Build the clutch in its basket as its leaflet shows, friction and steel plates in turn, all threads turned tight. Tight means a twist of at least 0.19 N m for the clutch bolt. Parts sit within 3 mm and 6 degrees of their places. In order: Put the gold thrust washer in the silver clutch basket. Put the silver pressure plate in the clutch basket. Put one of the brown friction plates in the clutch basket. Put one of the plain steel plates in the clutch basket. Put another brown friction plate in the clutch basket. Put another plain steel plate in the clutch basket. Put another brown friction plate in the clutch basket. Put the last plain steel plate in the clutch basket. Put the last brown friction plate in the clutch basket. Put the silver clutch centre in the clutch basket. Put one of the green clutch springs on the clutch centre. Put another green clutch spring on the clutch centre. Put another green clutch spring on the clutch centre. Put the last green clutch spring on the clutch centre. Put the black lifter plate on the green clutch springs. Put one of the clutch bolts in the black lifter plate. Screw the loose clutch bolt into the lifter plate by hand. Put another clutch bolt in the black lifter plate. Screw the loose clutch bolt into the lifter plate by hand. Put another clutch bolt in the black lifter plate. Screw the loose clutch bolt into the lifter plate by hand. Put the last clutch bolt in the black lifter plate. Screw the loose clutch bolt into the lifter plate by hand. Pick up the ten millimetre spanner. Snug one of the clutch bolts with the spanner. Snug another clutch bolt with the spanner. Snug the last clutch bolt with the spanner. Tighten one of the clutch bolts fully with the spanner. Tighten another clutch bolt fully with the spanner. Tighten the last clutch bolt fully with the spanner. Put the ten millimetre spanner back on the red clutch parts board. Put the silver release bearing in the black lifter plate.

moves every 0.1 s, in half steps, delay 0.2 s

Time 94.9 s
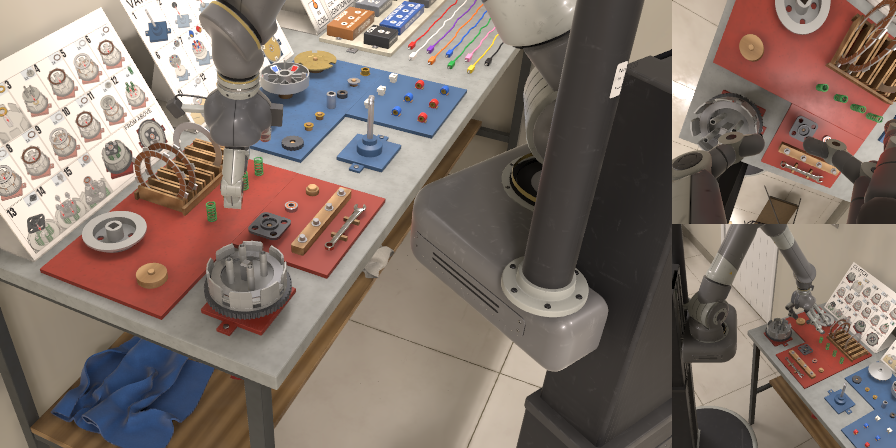C538 R459678500491599506500494600048t500463660i530625657m500535662r470622659e516534458

R486498530493478510500t500495508m500505507
R486498530493478510500t500499503m500502503
R486498530495480511500t500495508m500505508
R488498528495480511500t500499502m500501503
R486496530495480511500t500495506m500505506
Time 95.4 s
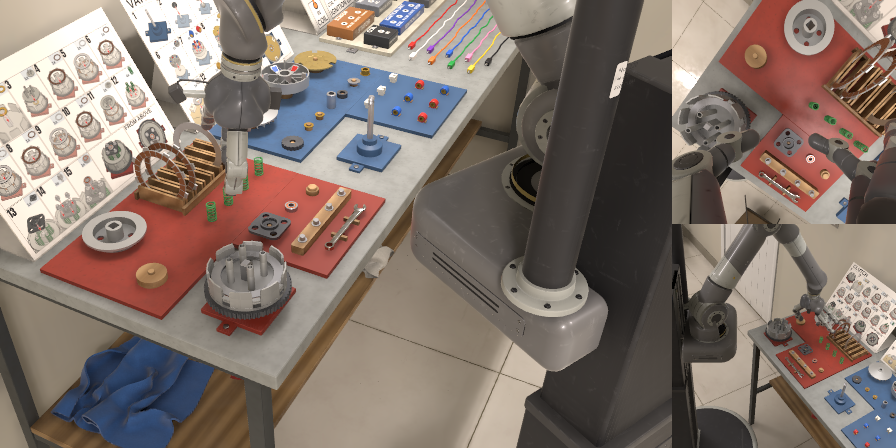C538 R455678508483598497480499598062t500456669i530625657m500542671r470622659e519535472

R486498530495480511500t500499502m500501503
R486500530496480512500t500494503m500505503
R486498530496480512500t500496501
R486498530495480514500t500494501m500506500
R486498530495480514500t500497500m500503500
